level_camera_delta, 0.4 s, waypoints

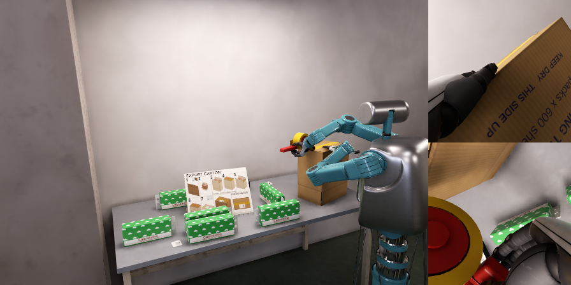R 477 431 1761, -52 -1 85, 5 100 4, 18, tips 17 30 125, 24 63 126, 7 63 125. L 745 536 1813, 2 88 48, 17 47 -87, 31, tips 56 -104 74, 27 -145 95, 5 -154 101. Base. Camera 1607, -1 21 98, 100 5 0

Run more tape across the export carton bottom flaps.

R500500501500500500483t499524491i498485495m499489495 L499507500495500499485t500500500i500502502m498516515 B500500500
